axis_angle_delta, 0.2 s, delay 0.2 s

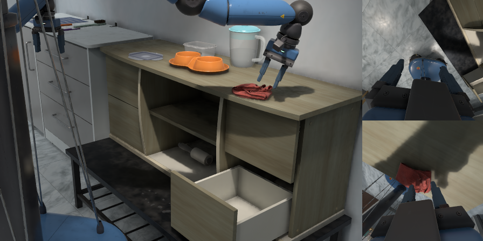R 246 -720 508, 3 33 -94, -8 -94 -34, 42. L 488 153 515, 0 0 -100, 0 -100 0, 94. Base. Camera -1096 -728 878, 91 19 -36, 21 -98 0

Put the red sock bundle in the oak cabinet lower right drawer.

right position: 0.0 -0.5 3.3; rotation: -0.98 -0.14 0.11 13.1; gripper: 5.7
left position: 0.0 0.0 0.0
base: 0.0 0.0 0.0
